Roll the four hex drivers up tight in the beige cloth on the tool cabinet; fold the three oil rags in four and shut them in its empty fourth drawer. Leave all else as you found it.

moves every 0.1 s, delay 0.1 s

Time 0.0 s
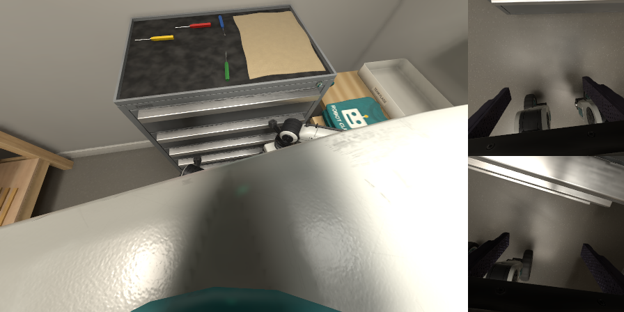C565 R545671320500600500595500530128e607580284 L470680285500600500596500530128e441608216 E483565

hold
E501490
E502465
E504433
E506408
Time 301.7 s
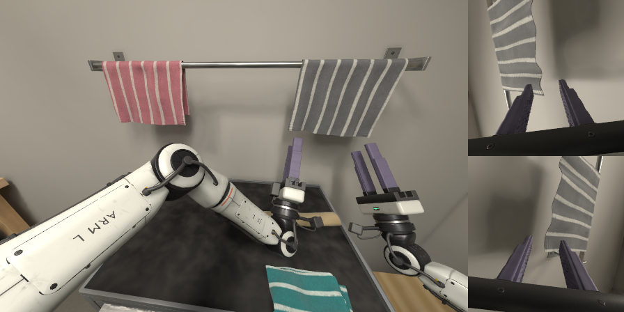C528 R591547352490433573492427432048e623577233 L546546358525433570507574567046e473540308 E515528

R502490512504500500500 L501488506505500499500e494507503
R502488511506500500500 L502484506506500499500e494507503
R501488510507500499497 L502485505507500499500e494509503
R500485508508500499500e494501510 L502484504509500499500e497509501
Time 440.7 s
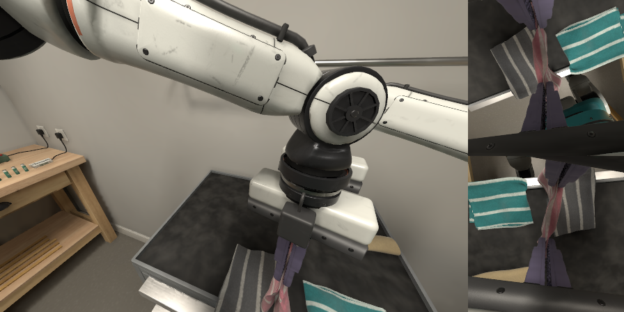C528 R535576306494599488413500549004e598525270 L521575282498600495587499451004e451485287 E515528

R494500497500489501500e495499503 L504501491499489501500
R497501498499493501500e497501502 L503501495499493500500
R498501499
R499500500
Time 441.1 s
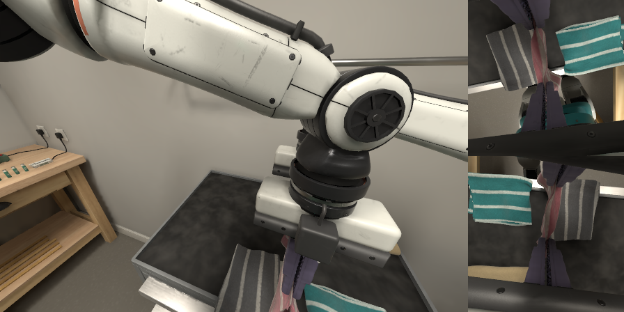C528 R533575305494599487407500538004e596525271 L523575279498600493593499462004e452485287 E515528

L500499500
hold
L500500500
hold
hold
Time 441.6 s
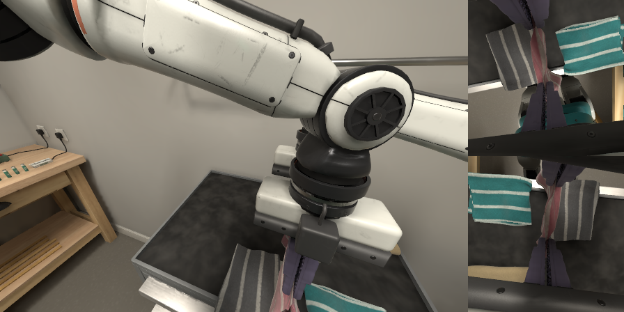C528 R533575305494599487408500538004e596525271 L523575279498600493593499462004e452485287 E515528

hold
hold
hold
hold
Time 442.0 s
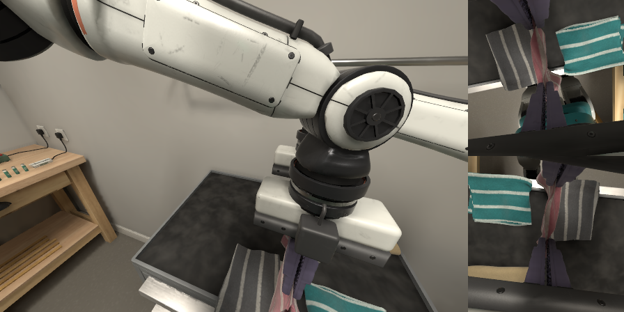C528 R533575305494599487408500538004e596525271 L523575279498600493592499462004e452485287 E515528

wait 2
R499502499500499499500 L499501498500499500500
R498504497 L498503496500498499500
R496507495501498500500 L497506493499497498500
R495510494501497500500 L495508492498496498500
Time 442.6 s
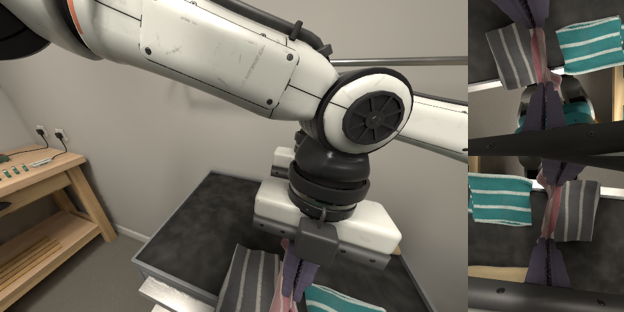C528 R532577304495599487407501537004e596525271 L522576278499600493593498464004e451485286 E515528

R494510495500497500500 L494507495498497497500
R493509498500497500500 L493505499498499495500
R492508500499498499500 L491505502498499494500
R491507501499499497500 L489504503498499494500
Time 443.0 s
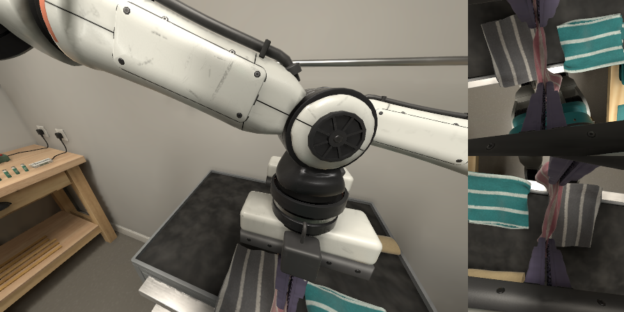C528 R529581302496599487406501533004e594527273 L519579276506599490594491467004e444486288 E515528

R490506503499500497500 L488503504498500494500
R489505503499500497500 L487503504498500494500
R488505503499500497500 L488504504498500494500
R488505504500500497500 L489504504498500494500e475506503
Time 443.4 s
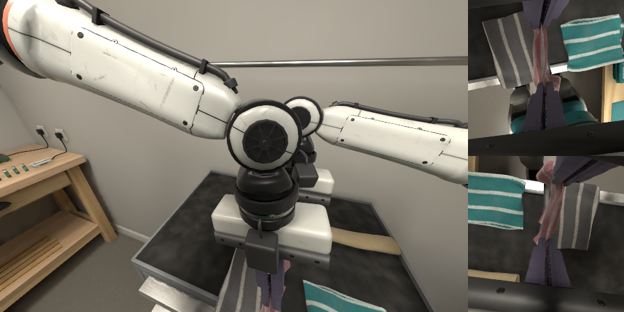C528 R525583303500599485406505533004e589527275 L515580278514598488593483468004e435488290 E515528

R489506504500500497500 L489505504497500494500e475508503
R489506503499499497500 L490506503497500494500
R489507503 L490507503498500494500
R490507504499500498500 L491506503498500493500
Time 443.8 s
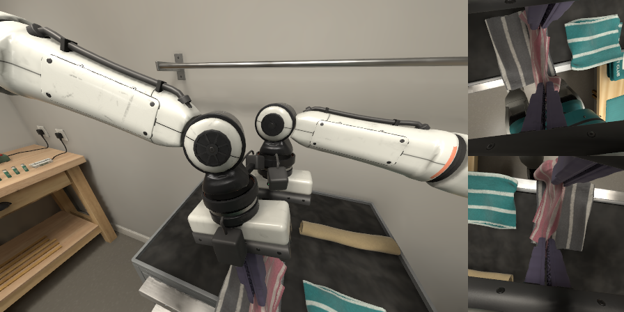C528 R520586305505599484406510532004e580528279 L509583279524596483591471469004e421493292 E515528

R491508503499500497500 L491507504498500493500
R490508503 L491507504498500494500
R490508504500500498500 L491508503497500494500
R492509504500500498500 L492508503498500494500
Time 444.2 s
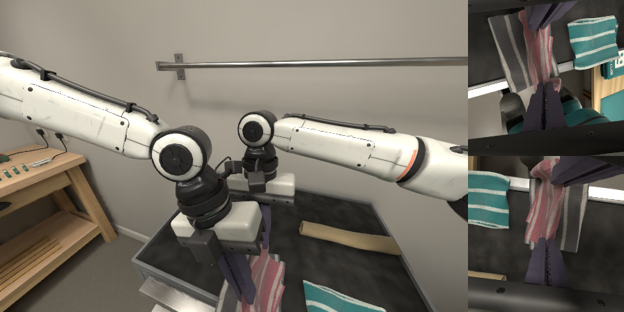C528 R515590306508598483406514532004e574529281 L505586281534592480587461470004e410501293 E515528

R492509503499500497500 L492509503498500493500
R492509503e486501503 L493509502498500494500
R492510503500500498500e488501502 L493510502498500494500
R494511502500500498500e487503503 L494510502498500494500
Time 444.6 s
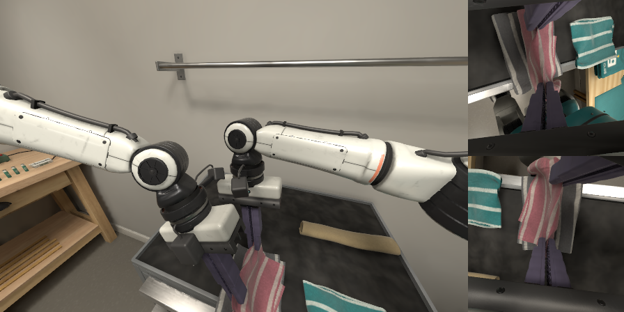C528 R512594308512598482407517532004e568531282 L502590282543588477583452471004e401509293 E515528

R494512502499500498500 L494510502497500494500
R494512502499500498500 L495510502498500494500
R496512502 L496511502498500494500e483524498
R496512501500500499500 L496511501498499494500e483526497
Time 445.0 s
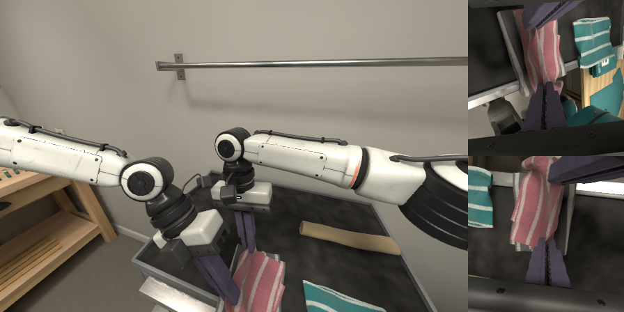C528 R509599308515597480408521532004e563533283 L500595283551582474578443473004e393518292 E515528

R497512502500500498500 L496512502498499495500
R497512501 L497511501498500495500
R498510501 L498509501499500496500
R499506501 L499505501
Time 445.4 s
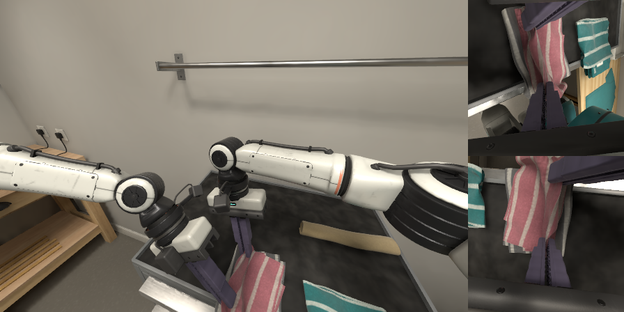C528 R508604309517597480408523532004e561535284 L498599283557578472574437475004e389525291 E515528

L500503500500500499500e499507500
hold
L500500500
hold
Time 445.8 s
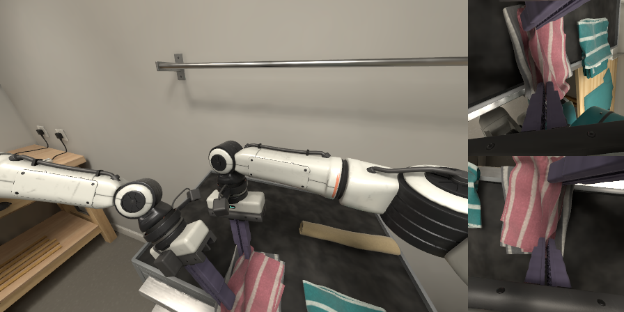C528 R507605309517597481408522532004e561536284 L498601283559576472572435475004e387528291 E515528

hold
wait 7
R499500500499500500500 L499499500
R497499501499500501500 L497499501
R494498502500500502500 L494499502500501501500
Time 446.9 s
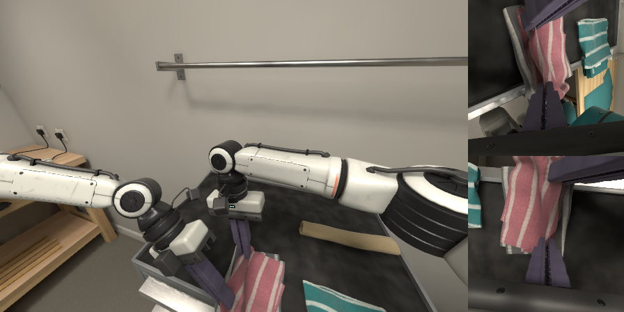C528 R507605309516597480408522532004e560536284 L497601284559576472572435475004e387528290 E515528

R492497502500500503500 L492499503
R491498503500500504500 L492499504500500501500
R491500503500501505500 L492500504500500501500
R491502503500501505500 L491502503
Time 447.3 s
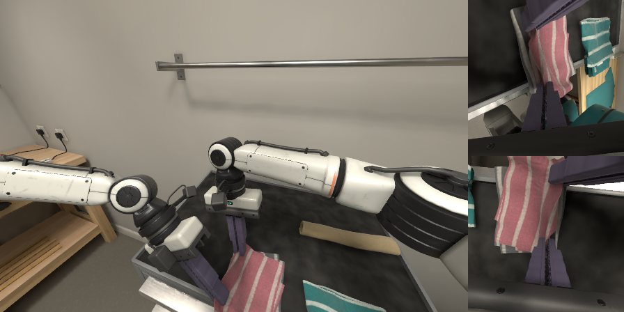C528 R503604311510597480407517533004e560537284 L494600285557577472573437474004e384529288 E515528

R491502503500500505500 L492503502
R493502503500500504500 L494503501
R496502502 L497502501
R499501501500500501500 L499501501
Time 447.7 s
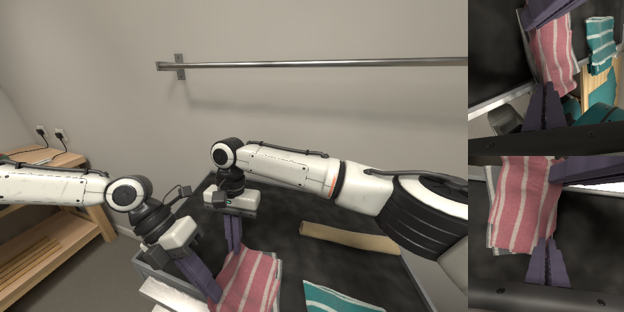C528 R500605312505598479406512533004e560539284 L491601286557577472573437474004e382531286 E515528

hold
R500500500
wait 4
R500498500 L500497500501500501500
R501494499501500501500 L501494500502500503500
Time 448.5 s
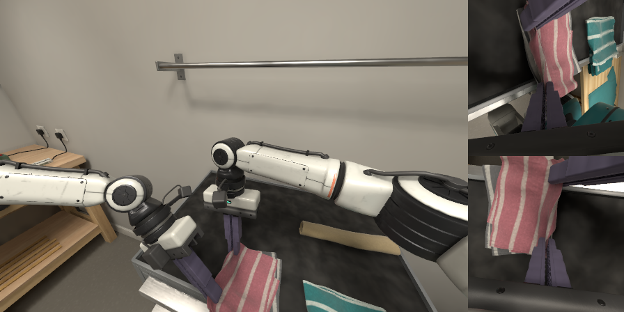C528 R500605312505598479406511533004e560539284 L491601286557577472573437474004e382531286 E515528

R503489499502500502500 L502490499502500507500
R505485499502499503500e513488498 L503487498503500509500
R506483499501499503500e512488498 L504484499504500510500
R505482498501500502500 L504484499504500510500
